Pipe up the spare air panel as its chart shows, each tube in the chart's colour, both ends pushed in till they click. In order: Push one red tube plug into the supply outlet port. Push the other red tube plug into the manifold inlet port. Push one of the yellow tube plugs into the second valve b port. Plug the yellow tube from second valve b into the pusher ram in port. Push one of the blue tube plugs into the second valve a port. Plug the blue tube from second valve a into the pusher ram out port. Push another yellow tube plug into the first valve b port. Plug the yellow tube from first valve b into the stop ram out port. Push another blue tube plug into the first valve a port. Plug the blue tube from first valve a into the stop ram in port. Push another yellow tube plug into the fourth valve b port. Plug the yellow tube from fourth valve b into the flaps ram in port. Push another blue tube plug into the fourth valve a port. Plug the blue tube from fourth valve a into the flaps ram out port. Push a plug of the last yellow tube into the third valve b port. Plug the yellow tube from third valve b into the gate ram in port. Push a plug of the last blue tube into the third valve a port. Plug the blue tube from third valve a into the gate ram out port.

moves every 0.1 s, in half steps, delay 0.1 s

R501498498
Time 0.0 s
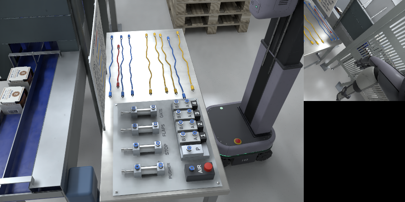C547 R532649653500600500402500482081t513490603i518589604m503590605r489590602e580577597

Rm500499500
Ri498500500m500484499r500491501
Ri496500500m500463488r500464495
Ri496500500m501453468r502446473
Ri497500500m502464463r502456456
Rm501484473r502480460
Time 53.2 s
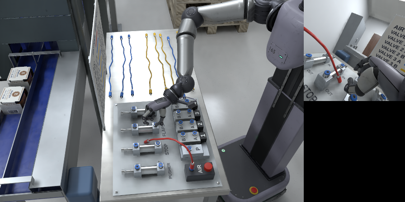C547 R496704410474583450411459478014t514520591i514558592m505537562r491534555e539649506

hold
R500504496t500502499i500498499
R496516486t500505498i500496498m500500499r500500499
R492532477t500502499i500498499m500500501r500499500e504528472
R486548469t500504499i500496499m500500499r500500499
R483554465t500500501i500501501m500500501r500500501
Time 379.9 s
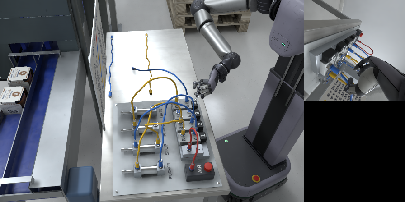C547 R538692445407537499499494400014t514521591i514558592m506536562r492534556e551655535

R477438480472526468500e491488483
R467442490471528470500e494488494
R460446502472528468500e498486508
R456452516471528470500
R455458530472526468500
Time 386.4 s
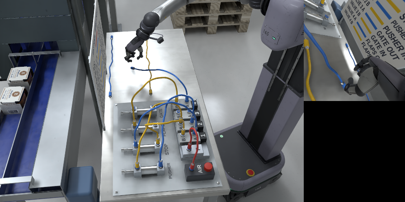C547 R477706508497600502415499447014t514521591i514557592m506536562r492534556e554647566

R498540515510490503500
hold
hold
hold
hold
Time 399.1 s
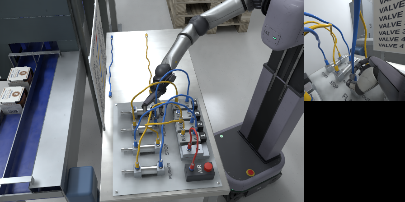C547 R501704417531552420407499463000t516529589i517545591m506537554r492534548e549669521

Rt500509497r500501499
hold
Rr500501499
R502526504
hold
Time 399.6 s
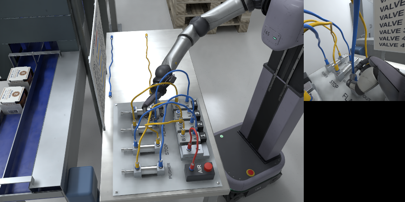C547 R501705416531552420407499463000t516530589i516545590m506538552r492536547e549669521

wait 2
R502512501
R502498501
R502494501
R503490499
hold
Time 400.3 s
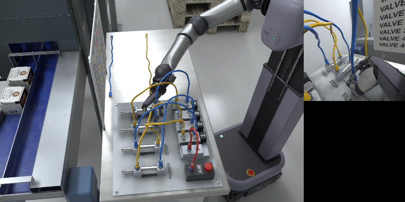C547 R501705417531553421407500463000t515530590i516545591m506538552r492536547e548668522

Rt500507497i501492496
R503494499t500505498i501495497
Rt500504499i501495498
Rm500500501
Rt501504498r500500501
Rt501505498
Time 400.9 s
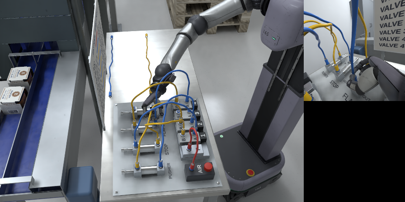C547 R501704416531553421407500463000t514529591i516545592m506538553r492536547e548667522

hold
hold
R504496500
hold
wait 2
R503498499m500499501
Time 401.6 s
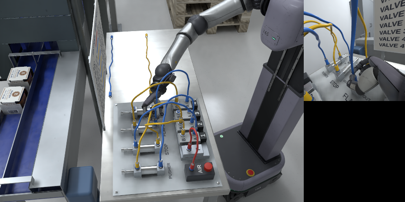C547 R501704416531553421407500463000t514529591i516545593m506538553r492536548e548667522

Rt501502499i501499498m500499503r500499502
R503500499t500496500i499506499m500499506r500499504
Rt500492500i498511499m500499507r500499505
R502502501492500498500t500491500i498512499m499500506r500499505
R500502504483500493500t500495500i499507500r500499504
R495502520477498492500
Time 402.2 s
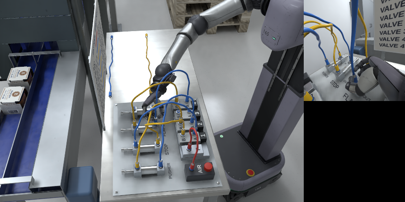C547 R501704416532551420407500463012t514522591i514557591m505536561r492534554e549669522

R491502539475498491500
R488502560481498494500
R487500578
R490498589503504502500
R494498595519510504500
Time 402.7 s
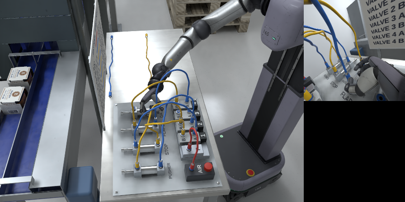C547 R499704426535539415407500462013t514521591i514558592m505537562r492534555e554676529

R497500602531514506500
R498502607536516509500
R499504610539516509500
R499506610539518509500
R499506610539518509500
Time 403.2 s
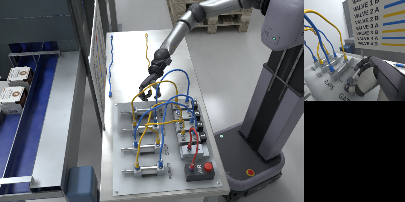C547 R497705447524558422404502472013t514521591i514558592m505537562r492534555e550662550

R496506611539518509500
R496506611541518510500
R497508606541518510500e526478559
R497514593536516509500
R498522575532514509500
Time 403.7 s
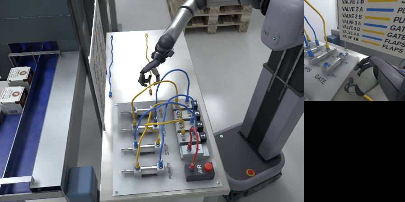C547 R495708470511578439401502485013t514521591i514558592m505537562r492534555e555657563

R500534544524510507500
R500540516517508503500
R501532498
R501518494504502500500
hold
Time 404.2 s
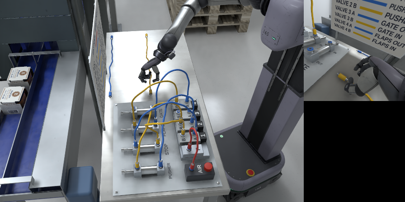C547 R495714477505586450400500491013t514521591i514558592m505537562r492534555e556658563

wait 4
R501500498
hold
hold
R501500498
hold
hold
R505508487t500502499i500498499
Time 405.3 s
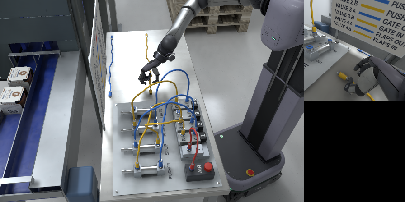C547 R495715477505587450400500491013t514521591i514558592m505537562r492534555e556658563

R507518476500502500500t501505498i501496498m500500499r500500499
R508532470t500502500i500499500m501500500r499500500
R505538471500504500500t500504499i500496499m500500499r500500499
R505538480t501506498i501494498m500500497r500500497
R503534488t500499500i500499500m500500501r501500500e504526484
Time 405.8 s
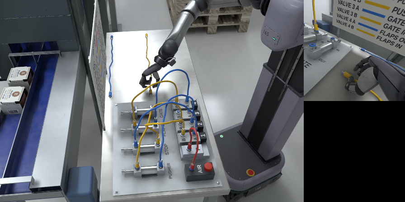C547 R496720473504587450400500492008t514525590i515554590m505537561r491534555e555662559

R503522495t500497501i500503501r500500501
Ri499504502m500500502r500500502
Rm500500501
hold
Rm500500502
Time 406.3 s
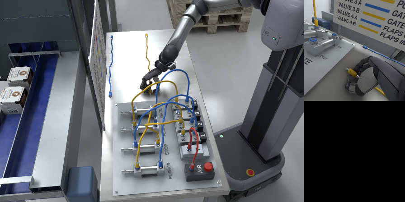C547 R496724472504586450400500493010t514524590i514556591m505536561r492534555e555664558

hold
Rt500504500i501495500m500500501
hold
hold
Rt500502500i500495500
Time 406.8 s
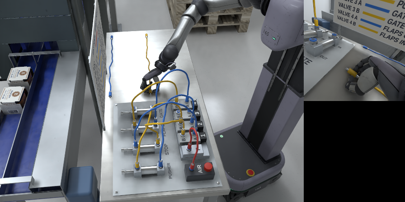C547 R496724472504587450400500493005t515527590i515552591m505536561r492534555e555664558

Ri500495500
Rt500500499i500498499
Rt501507497i502492496m500500499r500500498
Rt502513493i503487492m500500497
Rt502514493i503486492r500500497
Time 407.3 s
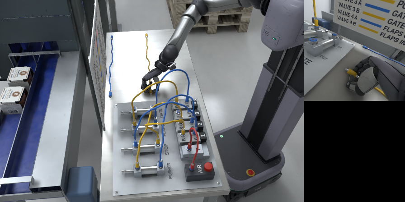C547 R496724472504587450400500493002t515528590i516548591m505536560r492534554e555664558

Rm500500497
Rt501512495i502489494m500500497r500500498
Rt501513494i502488493r500500498
Rt501514494m500500497r500500498
Rt501513494i501488493r500500498
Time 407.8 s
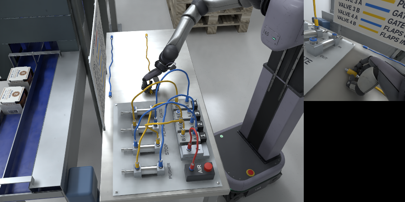C547 R496724472504586450400500493001t515528589i517548591m506536556r492534551e555664558

Rt502514493i501487492m500500498r500500498
R500498500502500501500m500501498r500501498
R500484500502500504500
R502468501505500507500r500501499
R503456502511500518500t501510496i502490495r500501499
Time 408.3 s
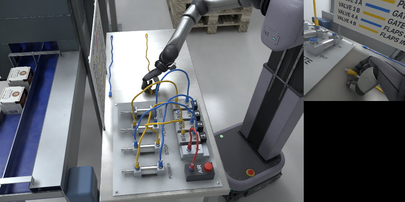C547 R496723472503587451400499493001t514528590i515548591m506537553r492535548e555664558

R509452505519500527500t501506498i501494497
R515460511526500536500r500501499
R521466516528498539500
R531474513529496542500
R538478506529496542500e515512511
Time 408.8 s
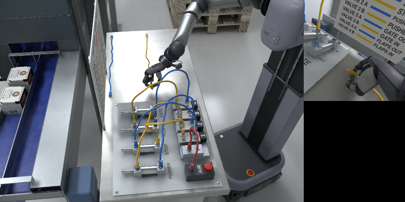C547 R497715475485592463402480491002t514528590i515548592m506537553r492536547e556662561

R545480498529494542500e512518503
R547484490528492539500e511520497
R546484487528490539500
R547486486529488538500
R547484486529488538500
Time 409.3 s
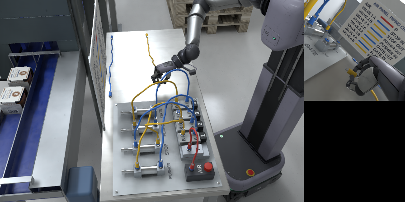C547 R505712475460590480412457479002t515528590i515548592m506537553r492536547e558665561

R548486484529486538500
R547486483529484538500
R545486482530482536500
R544486479531480534500e503516490
R543486477529480533500
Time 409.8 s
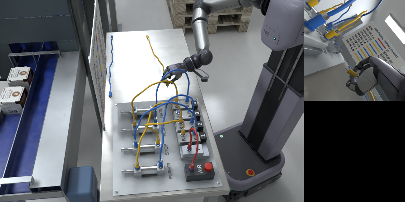C547 R513709473440579492429442460002t515528590i515548591m506537553r492536547e559668559

R543488477530478531500
R541486477530476531500
R539486476531474530500
R538488474531474530500
R537488473530472529500
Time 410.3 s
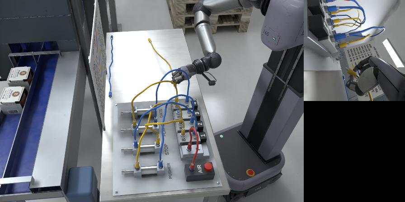C547 R521706469425566496450439438002t515528590i515548591m506537553r492536547e558669557

R538486471531472527500
R535486472532470525500
R535486472533470523500e496492500
R533486471532468521500e495490501
R533486471531466518500
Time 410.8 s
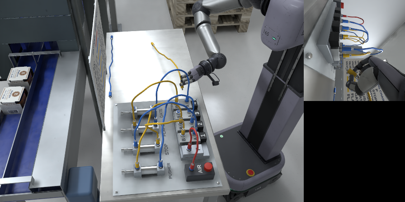C547 R528703463415552493476448418002t515528590i515548591m506537553r492536547e557668556

R532488468531466518500
R531488467532464516500
R530488464533464514500
R528488463534464513500
R529488454537474508500
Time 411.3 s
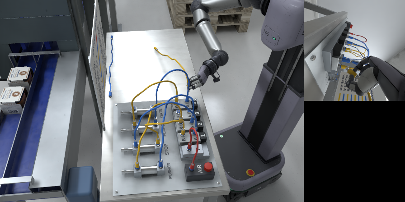C547 R534700456412544482502467406002t515528590i515548591m506537553r492536547e554664556

R530488443542484503500
R530490432546494501500
R528492424544498500500t499508496i501493497e449470381
R516496412533498498500t500510495i502492496e453460369
R502498409t500511494i502490495e462452374
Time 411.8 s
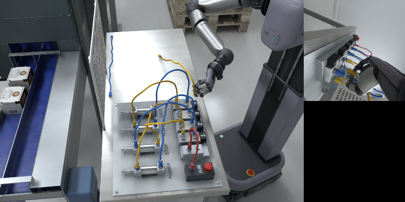C547 R539698444413547487512494401002t515528590i515548592m506537553r492536547e545659538

R476502422509500501500t501512494i502489494e470444400
R451502440t501513493i502487493e476436429
R428500465t502514493i502486492e482436462
R415500483
R421506496
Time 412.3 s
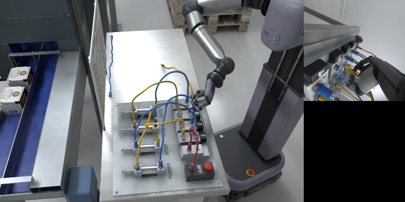C547 R532699431412547490512500401001t514528590i515548592m506537553r492536547e541648524

R435512502
R460512502t501510495i502490494
Rt500506497i501494496
Rt501507497i502493496
hold
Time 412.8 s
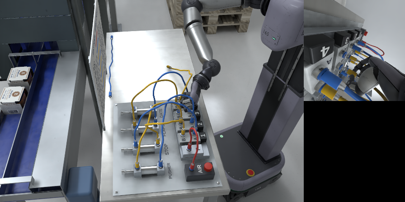C547 R521701431413547489512500401002t514528590i515548592m506537553r492536547e540646525

hold
hold
hold
hold
hold
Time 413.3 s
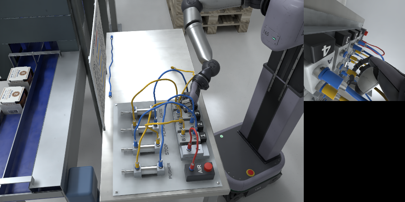C547 R521701432413547489512500401002t515528590i517548592m506537553r492536547e540646525

hold
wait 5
R503504499496500500500
R502510501494500499500
R502512501494500499500
R502512501496500500500
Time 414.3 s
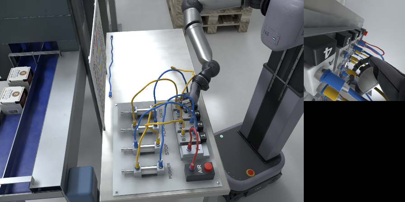C547 R521702432413548488512497401002t515528590i517548592m506537553r492536547e541648525

R503512499
R502512501
R500514500
R500514504
R500514504t501509497i500491496
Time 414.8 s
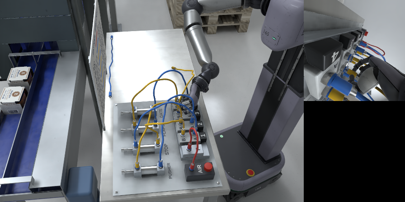C547 R521704432413547487512496401002t514528590i517548592m506537553r492536547e541649525

Rt501510496i500490495
R499508502t502512495i501489494
Rt502513494i502488493
Rt503514493i503486492
Ri503486491
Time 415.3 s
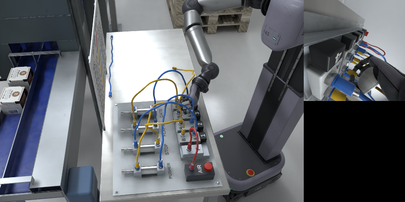C547 R521705432413547487512496401001t514529590i517548592m506537553r492536547e541650525

Rt502514493
hold
hold
hold
hold
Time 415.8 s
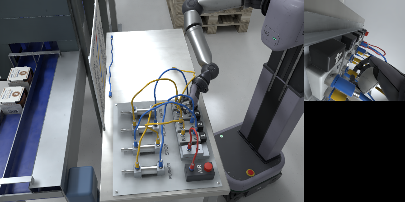C547 R521705432413547487512496401001t513529590i515548591m506537553r492536547e541650526

R502502501t501507497i501492496
R502500501t501500500i500499500e501506505
R502498501t500498500i500501500
R502498501t500497500i500502500
R502492501t500497500i500503499
R503486499t500497501
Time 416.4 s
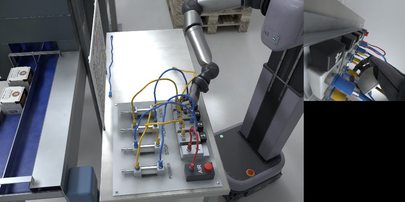C547 R521705432413548488512496401006t513526590i515551592m506537553r492536547e541650526

R503478499t500499500i500502500
R503478499i499503500m500499503r500499503
R503482499t501500500m500499506r500498506
Rm500499507r500497507
Rm500500505r500499508
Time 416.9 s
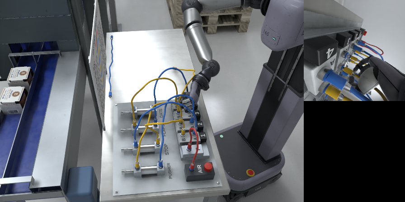C547 R522701432413547488512496401008t514524590i515555591m506536558r492534552e541648527

Rm500500504r500500507
hold
Rr500501503
hold
Rr499500500
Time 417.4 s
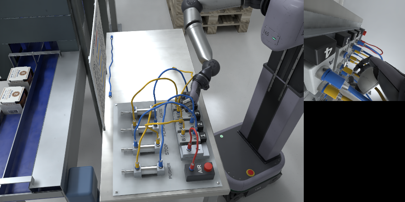C547 R522701432413547488512496401009t514524591i515555591m506536562r492534559e541648527

hold
Rr499500499
Rr500500498
hold
Rt500505500i500495500r501500498
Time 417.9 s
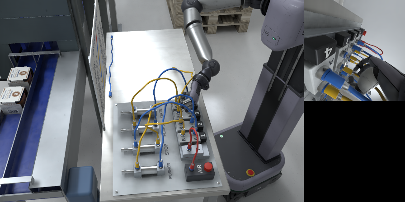C547 R522701432413547488512496401009t514524591i515555591m506536562r491534557e541648527

R500498496
hold
Ri500495500
hold
Rt500496500i500495500
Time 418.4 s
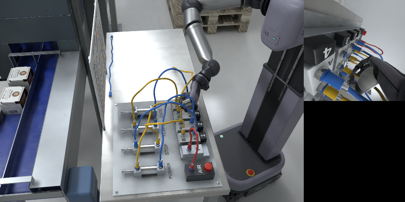C547 R521701432413547488512496401001t514529591i515548592m506536562r492534555e541648526

Rt500501499i500497499
Rt501506497i501494497m500500498r500500498
Rt501510496i502492495m500500497
Rt502510496r500500497
R503502499t502510496m500500497
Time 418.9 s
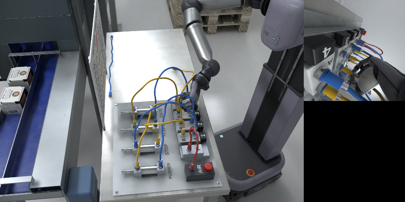C547 R521701432413547488512496401000t514529590i517547592m506536559r492534553e541648526

R502506501i501491495m500500497r500500498
R501512503r500500498
R502516504i500490494m500500497r500500498
R502520504
R501524505m500500498r500500498
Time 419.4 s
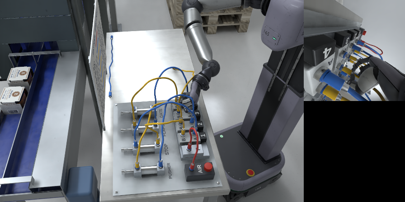C547 R522701432413547487512496401000t514530590i518548593m506536555r492534551e541648526

R500526504
R500528504m500501498r500500498
hold
R500522504
Rr500501499
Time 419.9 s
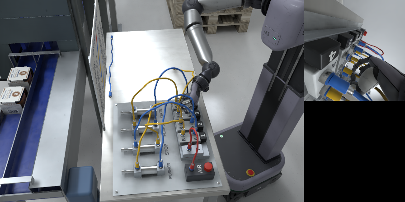C547 R522703432412546487512495401000t512531589i518548593m506537553r492534548e541649526

hold
hold
hold
Rt505508497m500501500r499501499
hold
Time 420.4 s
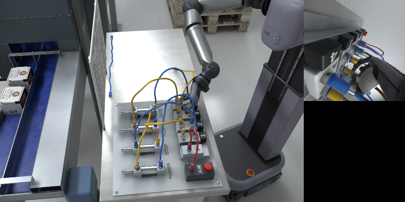C547 R522703432412547487512495401000t511531589i518549593m506537553r492535547e541649526

hold
hold
hold
hold
hold
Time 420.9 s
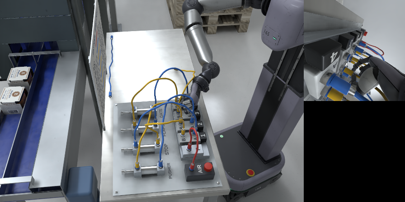C547 R522703432412547487512495401000t510531589i518549593m506538553r491536547e541649526

hold
R499508502
R500500500
R500494500
R500492500
